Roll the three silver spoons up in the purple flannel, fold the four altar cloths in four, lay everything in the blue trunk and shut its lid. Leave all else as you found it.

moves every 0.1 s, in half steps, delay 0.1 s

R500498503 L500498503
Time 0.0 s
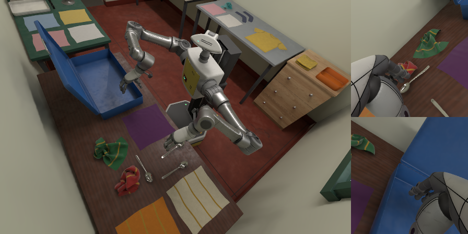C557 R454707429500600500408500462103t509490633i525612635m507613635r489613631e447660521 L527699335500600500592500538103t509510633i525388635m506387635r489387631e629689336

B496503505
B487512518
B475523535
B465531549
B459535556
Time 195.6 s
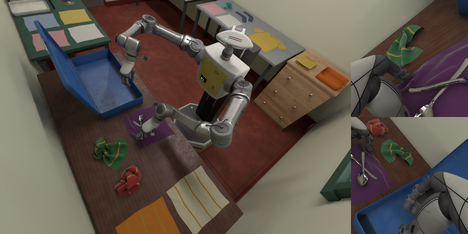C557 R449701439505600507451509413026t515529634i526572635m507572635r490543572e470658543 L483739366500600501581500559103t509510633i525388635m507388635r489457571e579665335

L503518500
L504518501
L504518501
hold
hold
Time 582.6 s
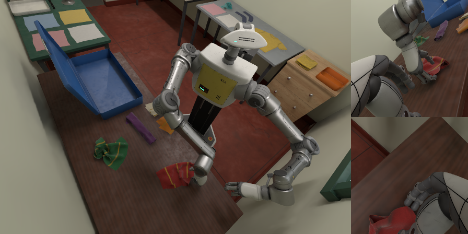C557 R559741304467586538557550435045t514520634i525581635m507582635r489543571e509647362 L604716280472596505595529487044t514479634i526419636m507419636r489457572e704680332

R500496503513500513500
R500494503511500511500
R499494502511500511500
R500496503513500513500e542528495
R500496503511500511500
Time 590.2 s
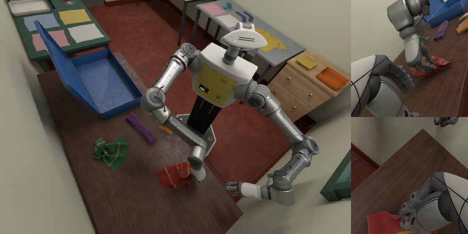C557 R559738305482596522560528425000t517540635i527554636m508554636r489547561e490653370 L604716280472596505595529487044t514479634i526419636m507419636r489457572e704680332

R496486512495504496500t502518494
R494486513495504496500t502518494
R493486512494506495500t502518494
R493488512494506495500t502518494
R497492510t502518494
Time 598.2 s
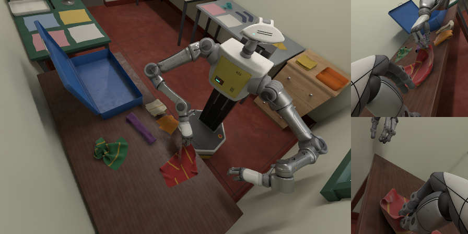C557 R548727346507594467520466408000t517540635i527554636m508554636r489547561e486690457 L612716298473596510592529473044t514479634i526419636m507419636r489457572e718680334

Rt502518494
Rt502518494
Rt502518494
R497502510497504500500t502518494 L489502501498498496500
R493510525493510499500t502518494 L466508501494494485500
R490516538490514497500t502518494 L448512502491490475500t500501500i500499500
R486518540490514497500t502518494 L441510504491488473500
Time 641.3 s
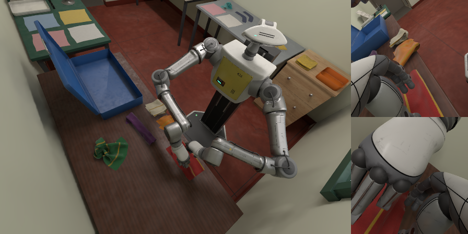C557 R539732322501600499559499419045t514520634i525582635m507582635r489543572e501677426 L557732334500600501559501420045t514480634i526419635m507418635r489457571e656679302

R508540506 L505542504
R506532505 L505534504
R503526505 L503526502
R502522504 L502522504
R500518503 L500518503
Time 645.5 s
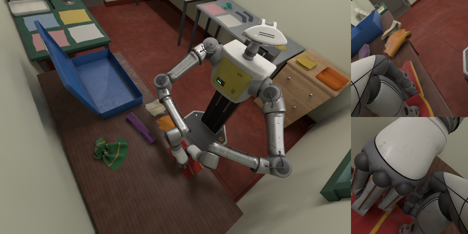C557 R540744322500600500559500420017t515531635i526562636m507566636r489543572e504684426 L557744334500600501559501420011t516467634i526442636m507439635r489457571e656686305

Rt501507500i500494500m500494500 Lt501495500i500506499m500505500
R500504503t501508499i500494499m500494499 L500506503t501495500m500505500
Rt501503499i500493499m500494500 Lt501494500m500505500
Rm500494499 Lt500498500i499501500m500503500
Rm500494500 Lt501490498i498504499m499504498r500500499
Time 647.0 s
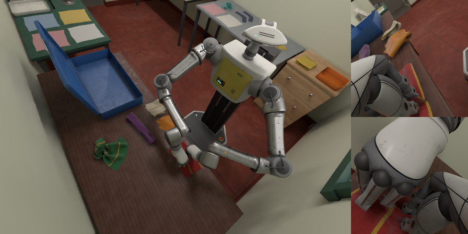C557 R541744322501600499559499419000t517539634i526552635m507554635r489543566e504684426 L557744335499600501559501419000t516463635i525448635m506445636r489455562e656686305

Rt502519493r500501497 Lt502478492r500499498
Rt502519493r500501497 L500506503t502478493r500498499
Rt502519493r500501498 Lt502478493
R498504503t502518494m499493496 Lt502480493i497510496m501509495
R498502503t502516495i497492497r500502499 L503502502t502481493i497509496
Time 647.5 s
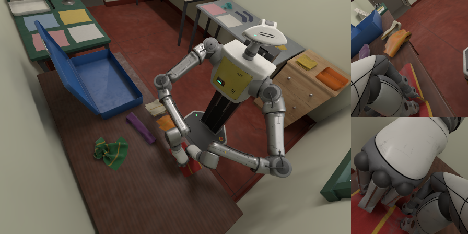C557 R541744322501600499559499420000t517539634i526552635m507554635r489545561e504684426 L557744335499600501559501419000t516463635i525447635m505446636r489453560e656686305

R498498503t501516495m499494497 L502500501t502482494m501508496
R498496503499502502500t501515495i497493497 L502498501500502500500t502482494i498508497
R498492503t501515495i497493497 L502494504t502482494
R498490503t501515495 L502490504t502482494
R500488503500500500500t501515495 L500488503t502483495
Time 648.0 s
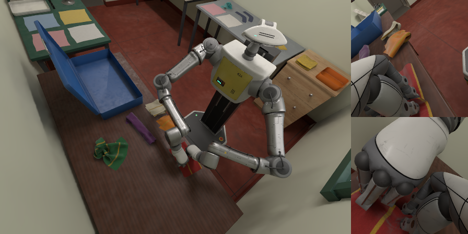C557 R540743322500600499559499419000t517539634i526553635m506553635r489547560e503684427 L557744335499600501559501419000t516463635i526448635m507446636r489453560e656685305

R500488503t501514496 L500488503t502483495
R500486503t501514496 L500486503t502483495
R500486503t501514496 L500486503t502483495
R500484503t501514495 L500484503t502483495
R500482503t501514495 L502484504t502483495
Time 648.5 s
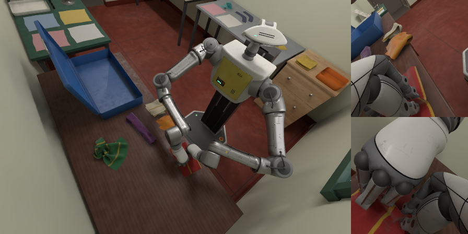C557 R540741322500600499559499419000t517539634i526553635m506553635r489547560e503682427 L557741335499600501559501419000t516463635i526448635m507446636r489453560e656684304

R500482503t501514495 L502482504t502483495
R500480503t501513496 L500480503t502483495
R500478503t501513496 L502478501t502483495
R499478502t501513496 L502478501t502483495
R499478502t501514495 L500478503t502483495
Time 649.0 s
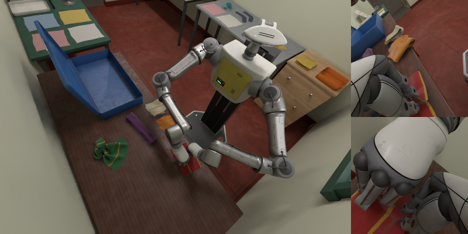C557 R540736322500600499559499419000t517539634i526553635m506553635r489547560e502680426 L557736335499600501559501419000t516463635i526448635m507446636r489453560e657681303

R500476503t501514495 L500476503t502483495
R500474503t501514495 L500474503t502483495
R500474503t501513496 L500474503t502483495
R500474503t501513496 L500474503t502483495
R500474503t501514496 L500474503t502483495
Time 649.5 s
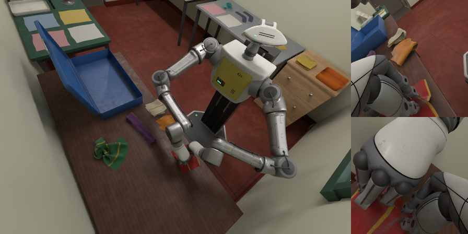C557 R540730322500600499559499419000t517539634i526553635m506553635r489547560e500676426 L557730334499600501559501419000t516463635i526448635m507446636r489453560e657678302

R500474503t501514495 L500474503t502483495
R500474503t501514495 L500472503t502483495
R500472503t501513495 L500472503t502483495
R500470503t501513496 L500472503t502483495
R500468503t501514496 L502470504t502483495
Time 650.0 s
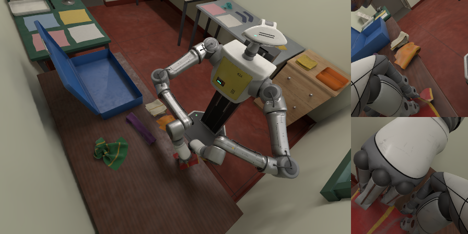C557 R540723322500600499559499419000t517539634i526553635m506553635r489547560e499673426 L557723334499600501559501419000t516463635i526448635m507446636r489453560e656675301

R500468503t501514496 L502468504t502483495
R499468504t501514495 L500468503t502483495
R499468504t501513495 L500468503t502483495
R500466503t501513495 L500466503t502483495
R502466501t501514496 L500466503t502483495
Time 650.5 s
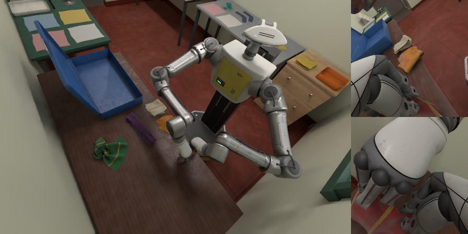C557 R540715322500600499559499419000t517539634i526553635m506553635r489547560e498669426 L557715335499600501559501419000t516463635i526448635m507446636r489453560e656671300

R500474503t501514496e498480496 L500472503t502483495
R500486503t501514496 Lt502483495
Rt501513495 Lt502483495
Rt501513495 Lt502483495
Rt501513495 Lt502483495
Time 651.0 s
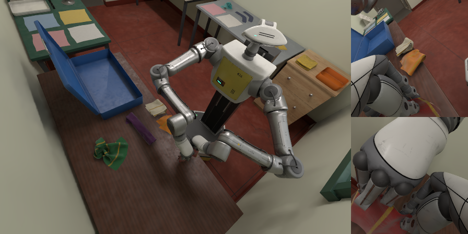C557 R540711322500600499559499419000t517539634i526553635m506553635r489547560e498666425 L557711335499600501559501419000t516463635i526448635m507446636r489453560e656669300

Rt501514496 Lt502483495
Rt501514496 Lt502483495
Rt501514496 Lt502483495
Rt501514495 Lt502483495
Rt501514495 Lt502483495
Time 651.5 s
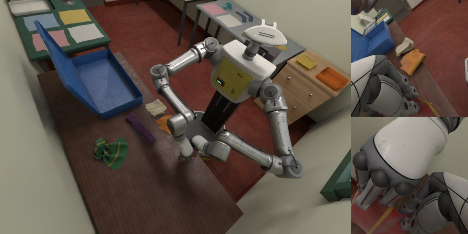C557 R540711322500600499559499419000t517539634i526553635m506553635r489547560e498666425 L557711335500600501559501419000t516463635i526448635m507446636r489453560e656669300

Rt501514495 Lt502483495
Rt501513496 Lt502483495
Rt501514496 Lt502483495
Rt501514496 Lt502483495
Rt501514495 Lt502483494
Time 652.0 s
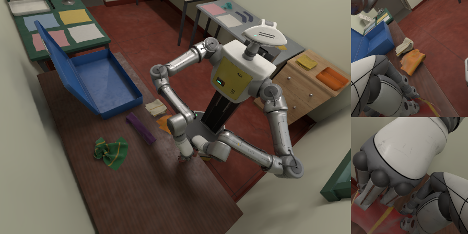C557 R540711322500600499559499419000t517539634i526553635m506553635r489547560e498666425 L557711335500600501559501419000t516463635i526448635m507446636r489453560e656669300

Rt501513495 Lt502483494
Rt501513495 Lt502483495
Rt501514496 Lt502483495
Rt501514496 Lt502483495
Rt501514496 Lt502483495
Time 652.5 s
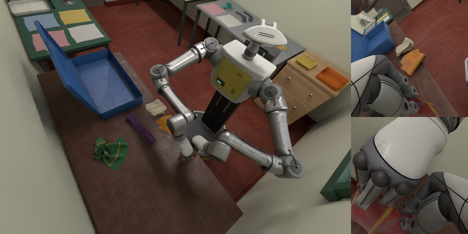C557 R540711322500600499559499419000t517539634i526553635m506553635r489547560e498666425 L557711335500600501559501419000t516463635i526448635m507446636r489453560e656669300

Rt501513495 Lt502483495
Rt501513495 Lt502483495
Rt501513495 Lt502483495
Rt501514496 Lt502483495
Rt501514496 Lt502483495
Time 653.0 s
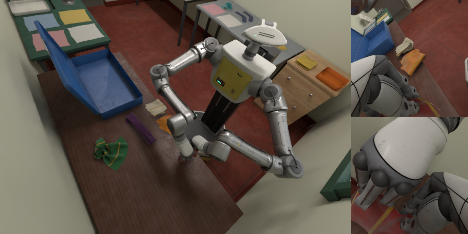C557 R540711322500600499559499419000t517539634i526553635m506553635r489547560e498666425 L557711335500600501559501419000t516463635i526448635m507446636r489453560e656669300

Rt501514496 Lt502483495
Rt501514495 Lt502483495
Rt501513495 Lt502483495
Rt501513495 Lt502483495
Rt501514496 Lt502483495
R499498504t501514496 Lt502483495
R492496514t501514496 L493496512t502483495
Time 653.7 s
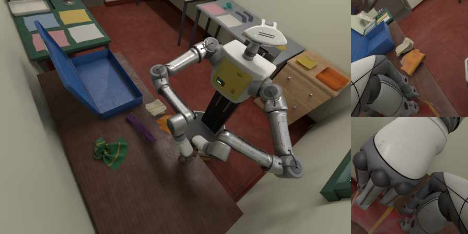C557 R540711322500600499559499419000t517539634i526553635m506553635r489547560e498666425 L557711335500600501559501419000t516463635i526448635m507446636r489453560e656669300

R483496525t501514495 L483496525t502483495
R477496533t501513495 L478496534497500500500t502483495
R478498534t501513495 L477496535t502483495
R478498534502498501500t501514496 L478496534t502483495
R480498532t501514496 L480498532500498500500t502483495
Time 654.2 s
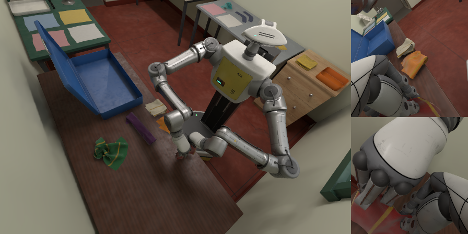C557 R536711328500600499559499419000t517539634i526553635m506553635r489547560e493666432 L553711341500600500559500419000t516463635i526448635m507446636r489453560e649671300

R481496531t501514496 L481498531t502483495
R479498530t501514495 L479498530t502483495
R479498530t501513495 L479498530t502483495
R479498530t501513495 L481498531498500499500t502483494
R481498531t501514496 L481498531t502483494
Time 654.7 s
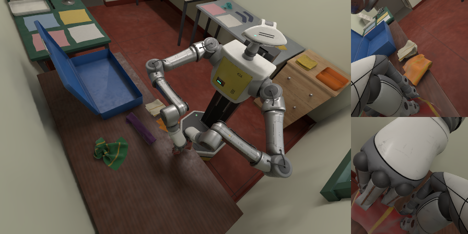C557 R530711336500600499559500419000t517539634i526553635m506553635r489547560e489666440 L547711348500600500559500419000t516463635i526448635m507446636r489453560e642672301

R481498531t501514496 L482498529t502483495
R482498529t501514496 L482498529t502483495
R481500528t501514495 L482500529t502483495e469502506
R479500530t501513495 L481500531t502483495e469502506
R478500531t501513495 L479500530t502483495
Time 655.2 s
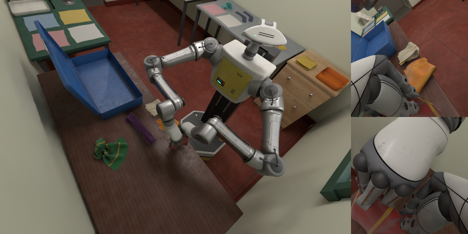C557 R525711343500600500559500419000t517539634i526553635m506553635r489547560e486667447 L542711355501600499559499419000t516463635i526448635m507446636r489453560e634673303

R481502531t501514496 L481502531t502483495
R482502529t501514496 L482502529t502483495
R485502526t501514496 L485502526t502483495
R485502522t501514495 L487502523t502483495
R488504519t501513495 L488504519t502483495
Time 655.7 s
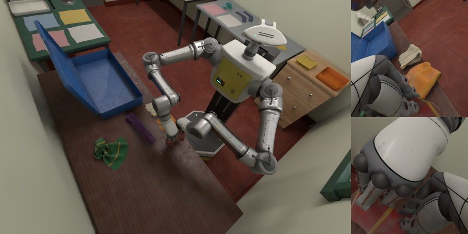C557 R520712350500600499559500419000t517539634i526553635m506553635r489547560e484667455 L537712362501600499559499419000t516463635i526448635m507446636r489453560e627675305

R490504515t501513495 L489504517t502483495
R493506512t501514496 L493504512502500501500t502483495
R495506509502500501500t501514496 L497506510t502483495
R498508509503500502500t501514496 L499510507503500502500t502483495
R498512506505500504500t501514495 L498512506505500504500t502483495
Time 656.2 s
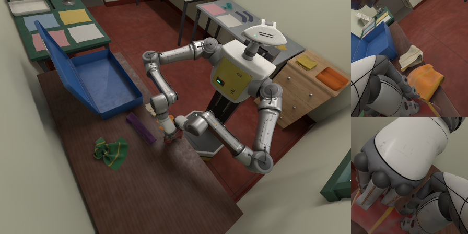C557 R517714353499600500559501419000t517539634i526553635m506553635r489547560e483668457 L535714365500600500559500419000t516463635i526448635m507446636r489453560e625677306

R499516504505500504500t501513495 L499514504505500504500t502483495
R500516503505500504500t501513495 L500516503503500505500t502483495
R500510503t501514496 L502512501t502483495
R502502501502500501500t501514496 L502504501502500501500t502483495
Rt501514496 Lt502483495
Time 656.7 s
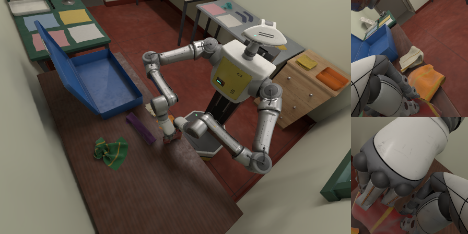C557 R517717354497600504559505419000t517539634i526553635m506553635r489547560e484668456 L534717366497600503559505419000t516463635i526448635m507446636r489453560e627680307

Rt501514495 Lt502483494
Rt501513495 Lt502483494
Rt501513495 Lt502483495
Rt501514496 Lt502483495
Rt501514496 Lt502483495
Rt501514496 Lt502483495
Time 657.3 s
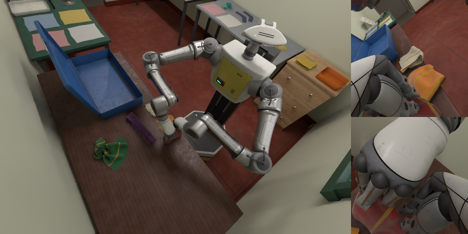C557 R517717354497600504559505419000t517539634i526553635m506553635r489547560e484668456 L534717366497600504559505419000t516463635i526448635m507446636r489453560e627680307

Rt501514495 Lt502483495
Rt501513495 Lt502483495
Rt501513495 Lt502483495
Rt501514496 Lt502483495
Rt501514496 Lt502483495
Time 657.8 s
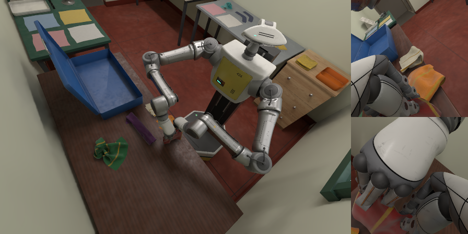C557 R517717354497600504559505419000t517539634i526553635m506553635r489547560e484668456 L534717366497600504559505419000t516463635i526448635m507446636r489453560e627680307

Rt501514496 Lt502483495
R505504497503500502500t501514495e503494487 L507504498503500502500t502483495
R509512492506500505500t501513495 L512512491506500505500t502483495
R513518487508500506500t501514495 L513516487508500506500t502483495
R514518486508500506500t501514496 L513516487508500506500t502483495
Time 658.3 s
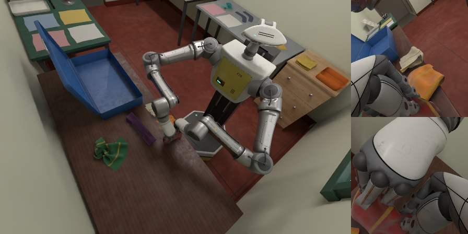C557 R518720352494600508559510420000t517539634i526553635m506553635r489547560e485667452 L535720365494600507559509420000t516463635i526448635m507446636r489453560e631683307

R513518487508500506500t501514496 L513518487508500506500t502483495
R513516487508500506500t501514496 L513518487508500506500t502483495
R513516487508500506500t501513495 L513516487508500506500t502483495
R513516487508500506500t501513495 L513516487508500506500t502483495
R513516487508500506500t501513495 L514518486508500506500t502483495
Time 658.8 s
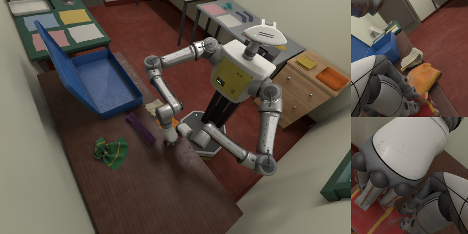C557 R521724349489598516558519421000t517539634i526553635m506553635r489547560e488668444 L538724361489598515558518421000t516463635i526448635m507446636r489453560e639687307

R513516487508500506500t501514496 L513516487509500507500t502483495
R511516486508500506500t501514496 L513516487508500506500t502483495
R513516487508500506500t501514496 L513516487509500505500t502483495
R513516487507500508500t501514495 L514518486509500505500t502483495
R511516486507500508500t501514495 L512516484508498506500t502483494
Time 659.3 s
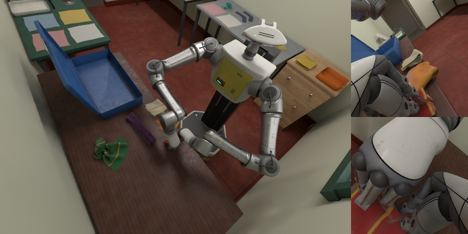C557 R524729345484596523557528422000t517539634i526553635m506553635r489547560e492668436 L541729357484596523557528423000t516463635i526448635m507446636r489453560e647691308

R512516484508500506500t501514495 L511516486508500506500t502483494
R513516487508500506500t501513495 L513516487508500506500t502483495
R513516487508500506500t501513495 L513516487506500505500t502483495
R513514487506500505500t501514496 L513516487506500505500t502483495
R514514486506500505500t501514496 L514514486506500505500t502483495
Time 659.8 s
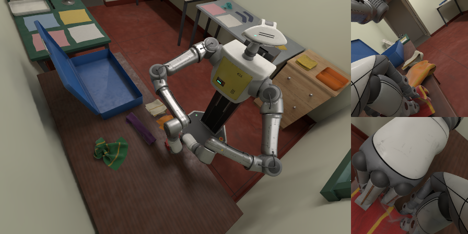C557 R527734341479593530555537425000t517539634i526552635m506553635r489547560e497668427 L544734353478593529555536425000t516463635i526448635m507446636r489453560e653695309

R512514484506500505500t501514496 L514516486506500505500t502483495
R511514486505500507500t501514495 L513516487506500505500t502483495
R513514487505498507500t501514495 L511514486506500505500t502483495
R513514487506498505500t501514495 L513514487506500505500t502483495
R512512484506500505500t501513495 L514514486506500505500t502483495
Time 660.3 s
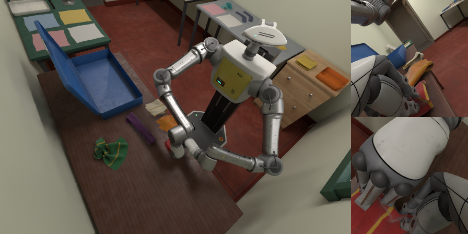C557 R530738337475590535553544428000t517539634i526553635m506553635r489547560e504669419 L547738349474590535553544427000t516463635i526448635m507446636r489453560e658699311

R514512486506500505500t501514496 L514514486508500503500t502483495
R514512486505500504500t501514496 L512514484506500502500t502483495
R514514486505500504500t501514496 L512512484505500504500t502483495e508506503
R511514486503500505500t501513495 L514512486505500504500t502483495
R509508492502500504500t501513495 L510508490503500502500t502483494
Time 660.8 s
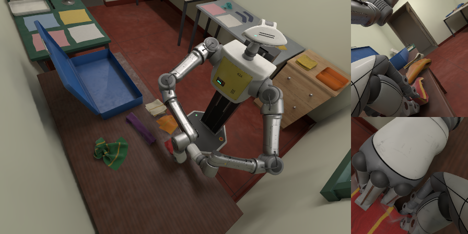C557 R533742332471587540551550430000t517539634i526553635m506553635r489547560e511670412 L550742345471587540551550430000t516463635i526448635m507446636r489453560e661702313

Rt501513495 Lt502483494
Rt501514496 Lt502483495
Rt501514496 Lt502483495
R500498503t501514496 Lt502483495
Rt501514495 Lt502483495
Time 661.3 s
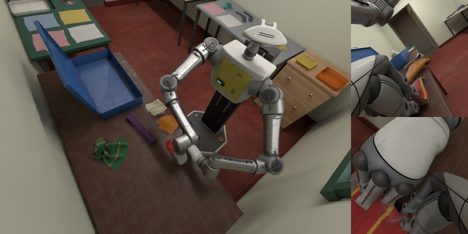C557 R533742332471587541551550430000t517539634i526553635m506553635r489547560e512670411 L551742344470587540551550430000t516463635i526448635m507446636r489453560e662702313

Rt501513495 Lt502483495
Rt501513496i498493498m500495498 Lt502484495i498507497r500501500
R502498501t501509498i499498499m500499499r500498503 Lt501488497i499502499m499503498r500502504
Rt500504500i500506501m500505500r500497507 L502498501t501492498i500494501m500498499r500501505
R501498498t500500499i500511502m500509501r500499506 L503498500t500498499i500489501m500492499r500503508
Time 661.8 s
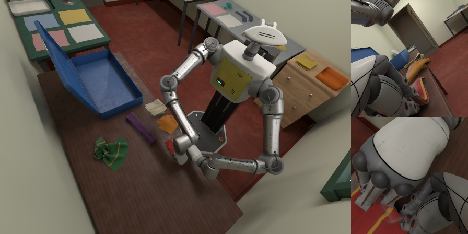C557 R534742331471587541551550430000t517539635i526553635m507555635r489545564e512670411 L551742344470587540551550430000t516463635i526447635m507445636r489455564e662702313

R501498498t501503500i500509501m500505501r500499506 L504496498t501494499i500491501m500496499r500502507
R503498500t500499500i500511499m500506501r500499505 Lt500499500i500488500m500494500r500501505
R503496500498500499500t500500501i500504498m500501500 L503496500498500499500i500497499m500498500r500500503
R503496500497500498500t499496500i500505500m500504500 L503496500497500498500t499505500i500497499m500496500
R503498500495500496500t500498500i500500501m500501500 L502496497495500496500t500503499i500502499m500499500
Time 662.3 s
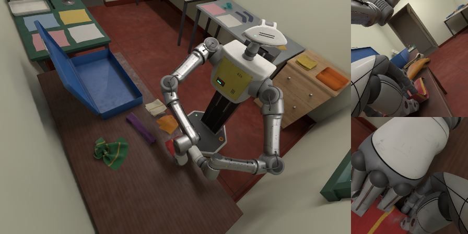C557 R534742330471587540551549430007t517539635i525564635m507562636r489543571e513670410 L551742343471587540552549430007t517460635i526436635m507437635r489457571e662701313

R503498500495498496500t499495499i500503500m500504499 L502494497494500498500t499505499i500497500m500496500
R504496498494498495500t500499500i500500499m500501500 L504494498492500497500t500502500i500499500m500498500
R504496498492500497500t499496500i500504500m500504500 L504496498494500495500t499505500i500495500m500495500
R504498498492500497500t500498500i500502500m500502500 L504496498494500495500i500497500m500497500
R505498497492500494500t499495500i500505500m500505500 L505494497494502495500t499506500i500494500m500495500
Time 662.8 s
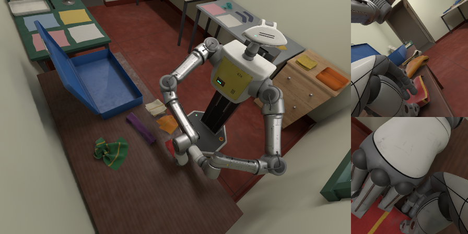C557 R535742329474590535553543427016t516534634i525567635m507567635r489543571e511671412 L552741341474590535553543427018t516466634i526432635m507432635r489457571e662698311

R508496493492500494500t500499500i500501500m500501500e499500502 L507494495492500494500t500502500i500498500m500498500
R510496490491500493500t499496500i500504500m500504500 L506496492491500493500t499503500i500497500m500497500
R513494487489500494500t500498500i500502500m500502500 L509496489488500493500t500503500i500498500m500497500
R514496483489500491500t499496500i500504500m500504500 L511494489488500493500
R512496484487500490500t500499500i500501500m500501500 L513494487489500491500i500498500
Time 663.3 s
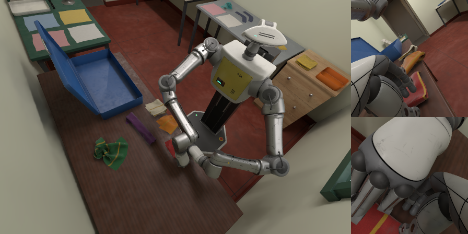C557 R538742325480594527556534424025t515530634i525571635m507571635r489543571e511672413 L555741338480594527555533424027t515471634i526428635m507427635r489457571e663694309

R511496489489500491500t500498500i500502500m500502500 L512494484489500491500t500501500m500499500
R505490497489502494500 L515490484489500491500t500503500i500497500m500497500
R498478499489506494500 L518480486491498493500
R494462501489510494500 L520468488491496493500t499503500i500497500m500497500
R492448501492514494500 L523454487492492494500t500503500i500497500m500498500
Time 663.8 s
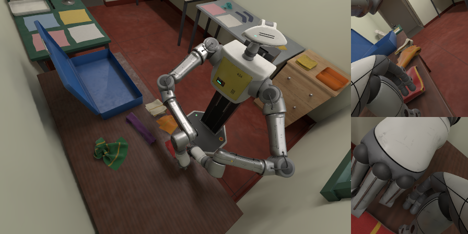C557 R539738322487597519555523419029t515528634i525573635m507573635r489543571e508674417 L559737333487598518559522422034t515474634i526424635m507424635r489457571e665687306

R488442503494518495500 L526448487494490495500t499503500m500497500e526456487
R489448504494520495500 L525450484495490496500t499503500i500497500m500497500
R488458506494522498500 L522456482497490498500
R488468509494522498500 L519462479498488499500
R483476515494522498500 L517468475500484500500
